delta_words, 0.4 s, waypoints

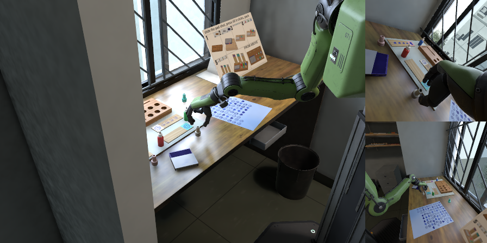R 51 740 1073, -5 100 7, -94 -7 34, 36, tips 15 21 124, 24 72 126, 6 72 125, -10 40 66. Base. Camera 1552, -1 57 82, 100 2 0

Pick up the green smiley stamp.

R right 38 up 22 away 11 tipaway 2 cw 1t500500500m500499500r500500500 B500500500
